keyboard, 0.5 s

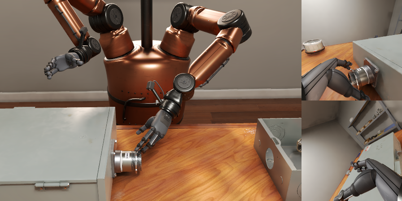R -262 342 945, 35 -5 -94, -93 11 -35, 81, tips 13 -10 103, 18 89 104, 3 90 105, -11 90 102. L -35 533 827, -71 71 -3, -4 0 100, 81, tips 13 10 103, 20 -89 104, 5 -85 106, -8 -34 55. Camera 634, 0 44 90, 100 0 0

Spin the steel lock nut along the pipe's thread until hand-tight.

R> d1 L> a8 f11 w7 middle 0 -1 0
